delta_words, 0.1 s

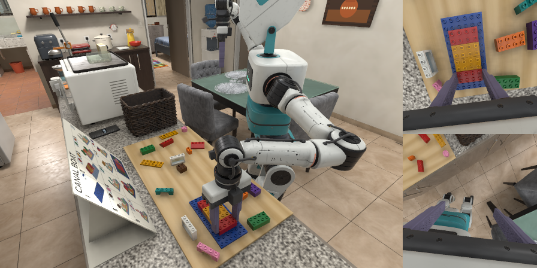R 97 268 1146, 0 100 0, 8 0 100, 128. L 55 562 411, 0 100 -1, 86 1 51, 62. Base. Camera 601, -2 52 85, 100 3 0

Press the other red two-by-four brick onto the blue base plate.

R left 2 near 2 tipaway 0 L down 14 tipaway 0 close 10 B500500500
